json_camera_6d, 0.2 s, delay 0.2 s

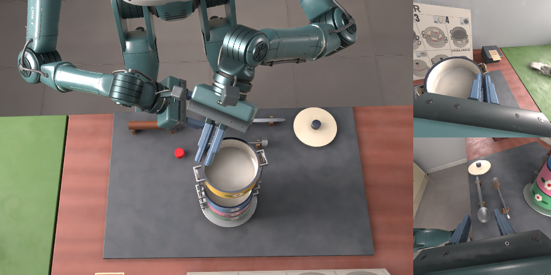R -1 -55 1035, 80 22 57, 1 93 -37, 52. L -3 35 791, -33 91 25, -91 -38 18, 7. Base. Camera 1004, -3 -38 -93
{"right": {"position": [-0.001, -0.055, 1.035], "rotation": [0.606, -0.298, -0.738, 0.007, 0.929, -0.369], "gripper": 0.052}, "left": {"position": [-0.003, 0.035, 0.791], "rotation": [-0.260, 0.165, -0.951, -0.908, -0.378, 0.182], "gripper": 0.007}, "base": [0.000, 0.000, 0.000]}

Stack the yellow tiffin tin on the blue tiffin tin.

{"right": {"position": [-0.001, -0.055, 1.035], "rotation": [0.606, -0.298, -0.738, 0.007, 0.929, -0.369], "gripper": 0.052}, "left": {"position": [-0.003, 0.057, 0.846], "rotation": [-0.258, 0.159, -0.953, -0.907, -0.379, 0.182], "gripper": 0.000}, "base": [0.000, 0.000, 0.000]}
